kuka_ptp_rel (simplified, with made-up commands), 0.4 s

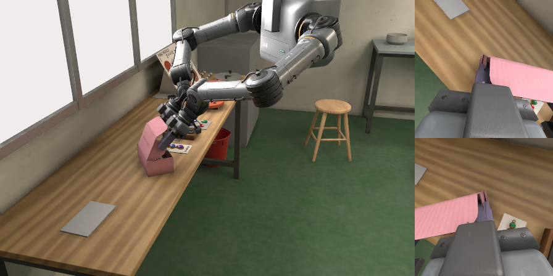R joints 72 25 -100 95 -48 -58 146, 589 -82 116, 71 -3 -71, -7 -100 -2, 1. L joints 68 26 -95 94 -45 -59 137, 593 69 117, 71 1 -71, 3 -100 3, 1. Torso joints 495. Base. Camera 916 1377 767, -33 -85 -42, -93 37 -1

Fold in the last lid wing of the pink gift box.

R: PTP_REL {A1 7.32, A2 -5.97, A3 -26.06, A4 2.26, A5 29.93, A6 -13.17, A7 -1.62}
R: GRIP(0.0)
L: PTP_REL {A1 8.23, A2 -5.12, A3 -29.26, A4 1.95, A5 39.41, A6 -11.18, A7 -8.30}
L: GRIP(0.0)
